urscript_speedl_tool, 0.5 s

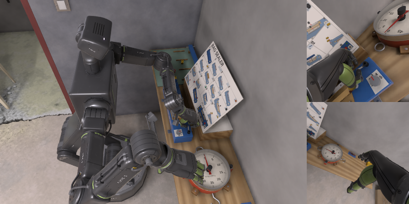R 97 667 257, 0 100 0, 100 0 5, 96, tips 15 -12 123, 21 106 124, 4 106 125, -13 107 122, -28 104 102. L 219 1029 638, 2 100 0, -100 2 5, 7, tips 17 -31 106, 18 -63 108, 6 -43 75, -10 -40 66, -22 -39 59. Base. Camera 1095, 2 79 62, 100 -3 0

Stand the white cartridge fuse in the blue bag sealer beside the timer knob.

speedl(in_tool([0.000, 0.000, 0.000, 0.00, 0.00, 0.00]), a=5) # right
rq_move(0) # right
set_thumb([0.000, 0.000, 0.000]) # right
set_index([0.000, 0.000, 0.000]) # right
set_middle([0.000, 0.000, 0.000]) # right
set_ring([0.000, 0.000, 0.000]) # right
set_little([0.000, 0.000, 0.000]) # right
speedl(in_tool([0.000, -0.001, 0.032, -0.02, 0.00, -0.02]), a=5) # left
rq_move(236) # left
set_thumb([0.000, 0.000, 0.000]) # left
set_index([0.000, 0.000, 0.000]) # left
set_middle([0.000, 0.000, 0.000]) # left
set_ring([0.000, 0.000, 0.000]) # left
set_little([0.000, 0.000, 0.000]) # left
set_base([0.000, 0.000, 0.000])
